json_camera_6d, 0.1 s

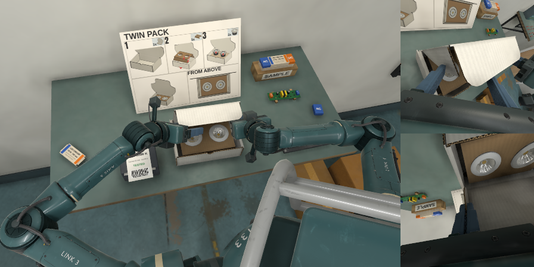R 130 -48 925, -20 -30 93, -97 17 -15, 2. L -40 -15 878, 55 -11 83, 83 16 -53, 84. Base. Camera 930, 5 -48 -87
{"right": {"position": [0.130, -0.048, 0.925], "rotation": [0.118, 0.938, 0.326, -0.974, 0.174, -0.148], "gripper": 0.002}, "left": {"position": [-0.040, -0.015, 0.878], "rotation": [0.077, -0.981, -0.176, 0.832, 0.160, -0.531], "gripper": 0.084}, "base": [0.000, 0.000, 0.000]}

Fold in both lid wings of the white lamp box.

{"right": {"position": [0.130, -0.043, 0.928], "rotation": [0.119, 0.927, 0.356, -0.972, 0.182, -0.149], "gripper": 0.000}, "left": {"position": [-0.035, -0.011, 0.870], "rotation": [0.143, -0.985, -0.093, 0.744, 0.169, -0.646], "gripper": 0.103}, "base": [0.000, 0.000, 0.000]}
